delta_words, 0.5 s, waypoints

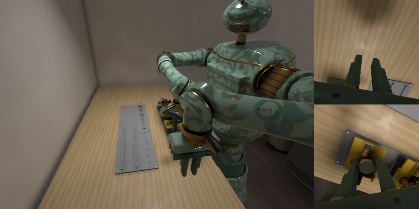R 103 411 527, 0 100 0, -72 0 69, 32. L 93 349 274, 0 100 1, -99 0 -17, 18. Base. Camera 495, 1 47 88, 100 -1 0

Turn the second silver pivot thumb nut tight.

R left 1 near 1 ccw 68 L right 0 B500500500
